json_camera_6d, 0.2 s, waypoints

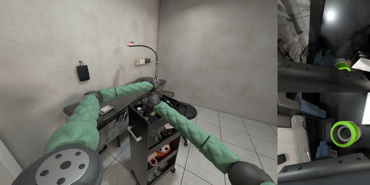R 48 141 861, -26 36 90, 51 84 -19, 0. L 112 126 930, -10 94 31, 53 32 -79, 13. Camera 1294, 0 -92 -38
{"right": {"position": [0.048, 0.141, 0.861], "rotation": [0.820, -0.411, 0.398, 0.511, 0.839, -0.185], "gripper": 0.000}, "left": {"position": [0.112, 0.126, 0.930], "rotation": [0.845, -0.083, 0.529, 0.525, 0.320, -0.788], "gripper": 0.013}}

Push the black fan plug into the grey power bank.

{"right": {"position": [0.049, 0.143, 0.863], "rotation": [0.820, -0.413, 0.397, 0.513, 0.838, -0.187], "gripper": 0.000}, "left": {"position": [0.112, 0.126, 0.930], "rotation": [0.844, -0.087, 0.529, 0.527, 0.317, -0.789], "gripper": 0.000}}
